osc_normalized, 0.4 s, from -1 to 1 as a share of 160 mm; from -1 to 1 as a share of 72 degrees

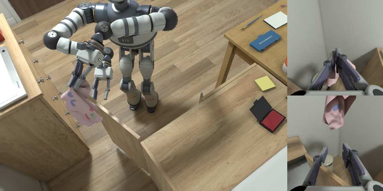R 498 -19 943, 97 8 -23, 8 -100 1, 44. L 613 -8 1206, 91 -29 -31, -30 -95 0, 3. Camera 1015 395 1866, -50 -19 -84, -20 97 -10

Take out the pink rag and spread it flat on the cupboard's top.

[0.168, 0.091, 0.069, -0.002, -0.018, -0.156, 0.27, 0.011, -0.083, 0.003, 0.002, -0.001, 0.160, 0.92]
